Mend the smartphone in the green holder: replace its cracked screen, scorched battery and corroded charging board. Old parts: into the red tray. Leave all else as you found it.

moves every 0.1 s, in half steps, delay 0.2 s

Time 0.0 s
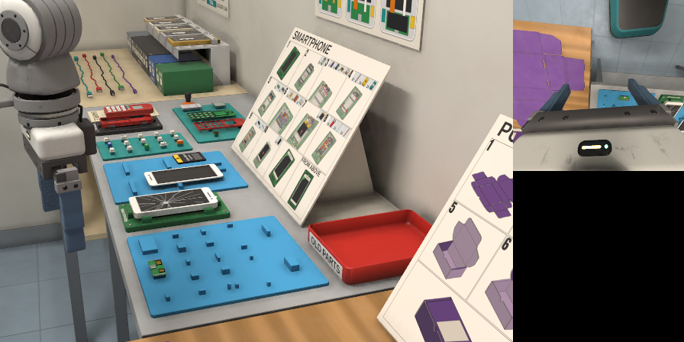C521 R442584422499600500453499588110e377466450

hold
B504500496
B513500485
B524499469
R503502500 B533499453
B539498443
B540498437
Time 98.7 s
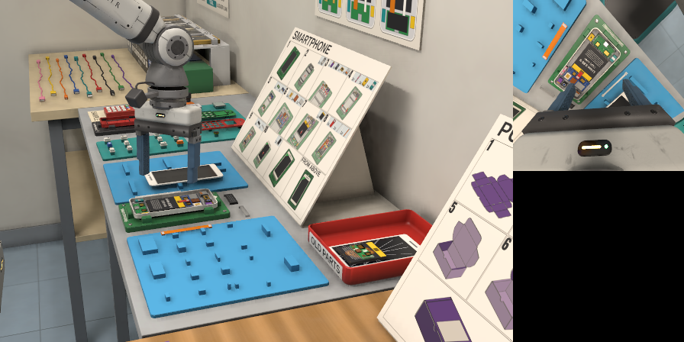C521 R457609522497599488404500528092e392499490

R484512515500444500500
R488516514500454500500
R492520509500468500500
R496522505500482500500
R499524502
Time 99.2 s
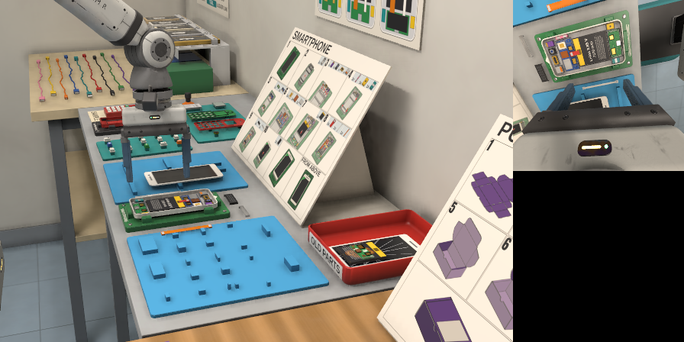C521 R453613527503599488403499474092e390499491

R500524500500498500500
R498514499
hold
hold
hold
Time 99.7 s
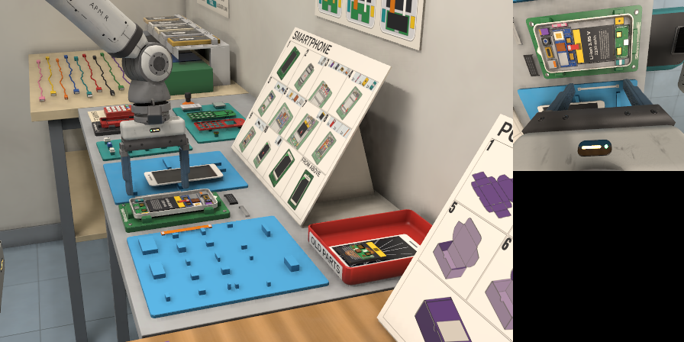C521 R453618527503599488405499469092e393500493

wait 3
R503506500
R504512501
R503512500
R500508500
hold
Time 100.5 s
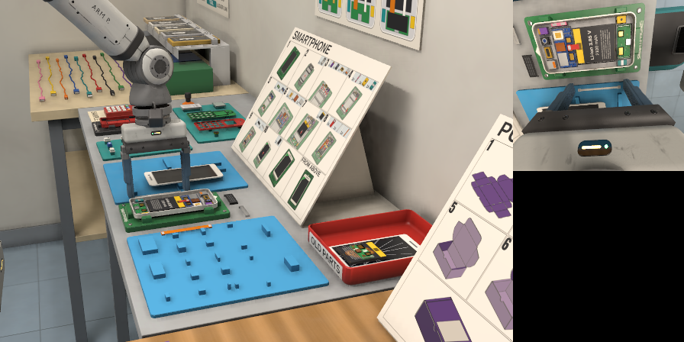C521 R453620527503599488405499469092e394500494

R500502500
R500500500502500501496
R500500500
R500500500500500500496
R500500500500500500496
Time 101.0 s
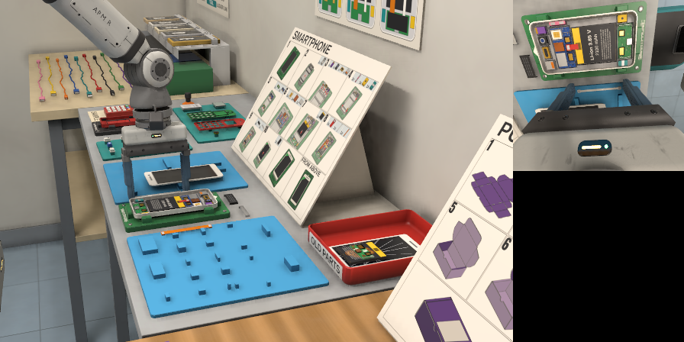C521 R453620527503599488405499469088e394500494

R500500500500500500496
hold
hold
R500500500500500500496
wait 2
R500482500
R501464496
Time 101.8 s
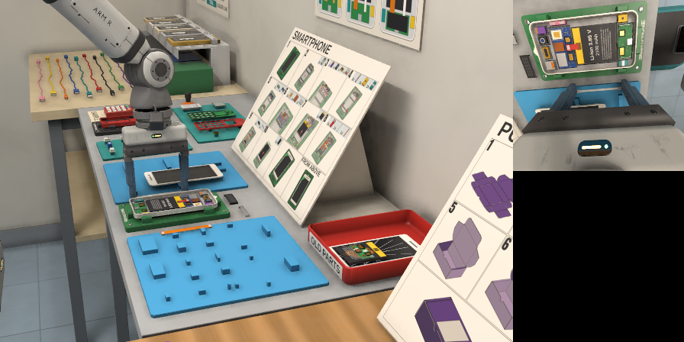C521 R453620527503599488405499469085e394500494

R505450478
R514448459
R522464434
R528486418
R527506426
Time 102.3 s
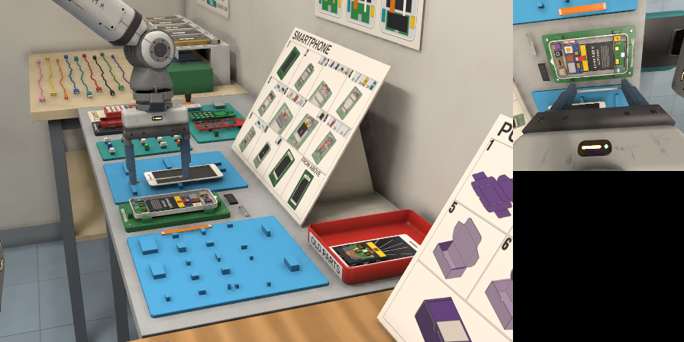C521 R456609519503599489405499469085e388497487

R520518443
R512526468
R505524488
R500514497
R500504500
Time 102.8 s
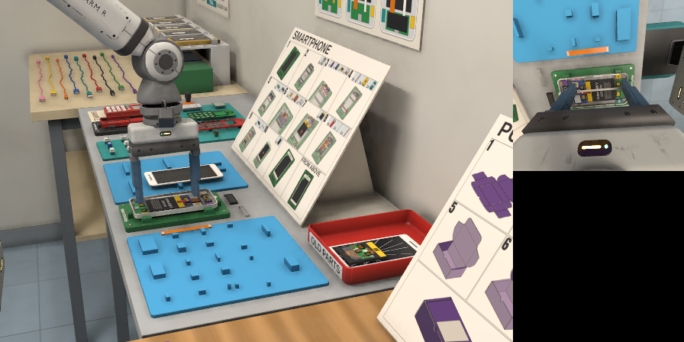C521 R461614506503599488405499469085e391498484

hold
hold
hold
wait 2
R497506500
R494512500
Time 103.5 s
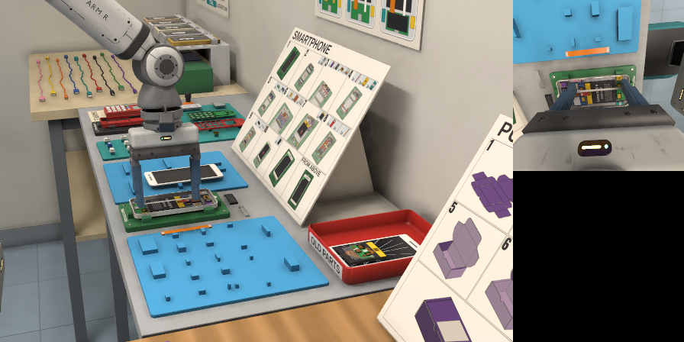C521 R461614506503599488405499469085e392498485

R496512499500498500500
R498508499
R500504500
hold
hold
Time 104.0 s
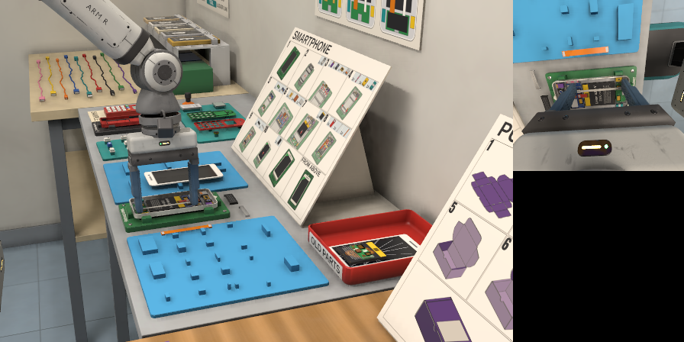C521 R460617506503599488405499468085e392498485

hold
hold
R499500502499500502514
R500500500499500502507
hold
R500502500
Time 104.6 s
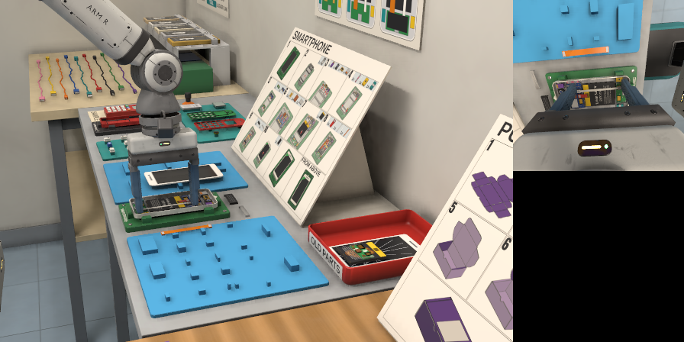C521 R460617506503599488405499468087e393498485

hold
hold
hold
R498492499
R500480497502500501500
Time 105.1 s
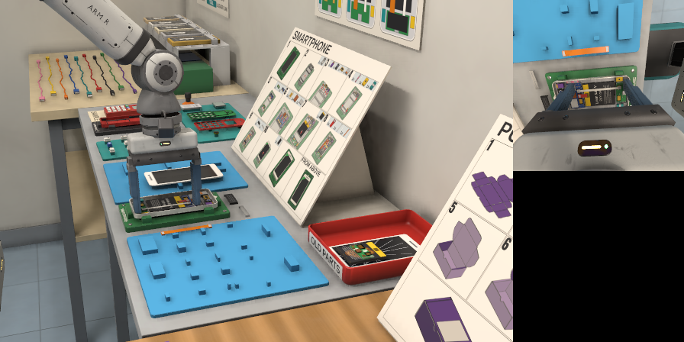C521 R460617506503599488405499468092e393498485

R510468485506500502500
R522464471510500503500
R533478455517500504500
R540498447519498506500
R532522456516498506500
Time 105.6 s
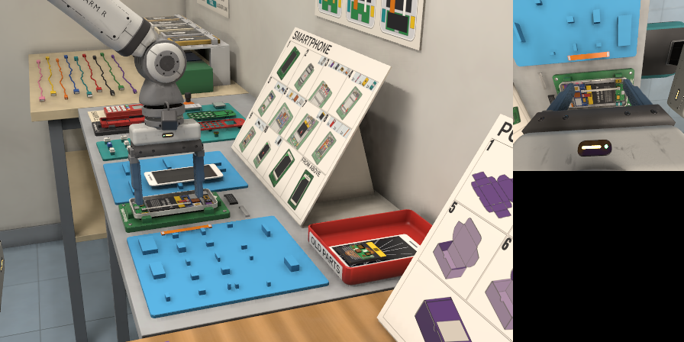C521 R463610502501600494405499468092e391497481

R519536474510500503500
R509536489504500501500
R503526497
R500514500
hold
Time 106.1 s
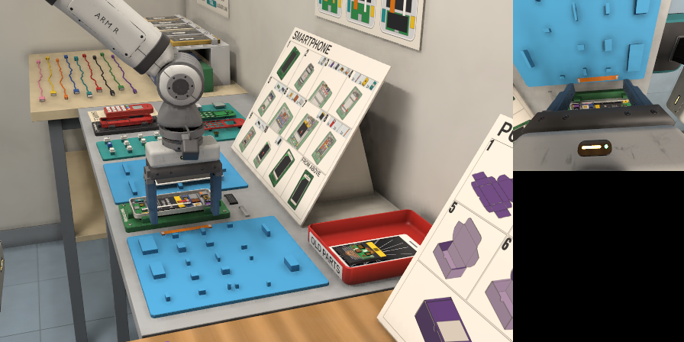C521 R469617494497600505406499467092e399500479

hold
hold
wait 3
R500506500
R500512500
R500512500
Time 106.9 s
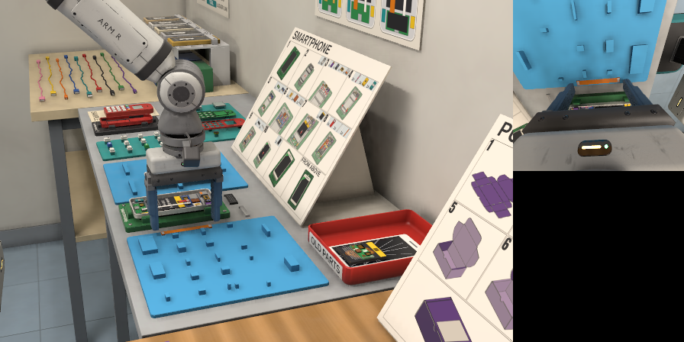C521 R469619494497600505406499467092e400500479

R500508500
hold
hold
R500500500501500498496
hold
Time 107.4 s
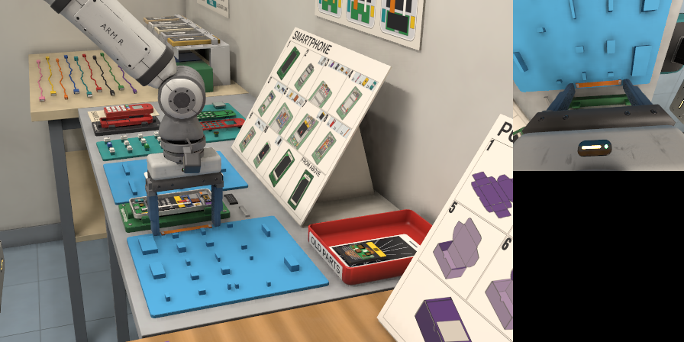C521 R469620494497600505406499467092e401501480

R498500499500500500496
hold
R500500500500500500496
hold
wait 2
R500482500
